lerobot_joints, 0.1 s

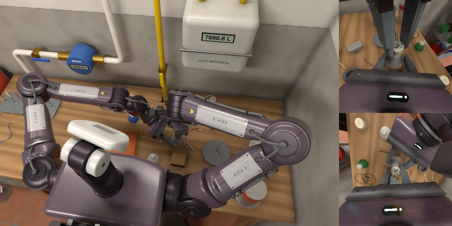R joints -21 139 54 135 -61 44 72, 329 -140 932, -1 6 -100, 95 31 1, 26. L joints 104 30 -108 118 -20 23 81, 329 -138 879, -28 -78 -56, -94 34 0, 48. Torso joints 551. Camera -97 -211 1756, 52 12 -85, 16 -99 -4
{"right_j1.pos": -21.4, "right_j2.pos": 139.0, "right_j3.pos": 54.0, "right_j4.pos": 135.1, "right_j5.pos": -60.9, "right_j6.pos": 44.4, "right_j7.pos": 72.4, "right_grip.pos": 24, "left_j1.pos": 104.1, "left_j2.pos": 30.1, "left_j3.pos": -107.6, "left_j4.pos": 117.8, "left_j5.pos": -19.8, "left_j6.pos": 22.5, "left_j7.pos": 81.1, "left_grip.pos": 44, "t1.pos": 550.9}

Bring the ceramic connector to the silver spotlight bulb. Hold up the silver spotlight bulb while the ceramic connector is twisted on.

{"right_j1.pos": -21.9, "right_j2.pos": 139.1, "right_j3.pos": 53.7, "right_j4.pos": 135.4, "right_j5.pos": -60.6, "right_j6.pos": 43.7, "right_j7.pos": 72.5, "right_grip.pos": 0, "left_j1.pos": 104.1, "left_j2.pos": 30.0, "left_j3.pos": -107.6, "left_j4.pos": 117.7, "left_j5.pos": -19.8, "left_j6.pos": 22.5, "left_j7.pos": 81.2, "left_grip.pos": 35, "t1.pos": 550.9}
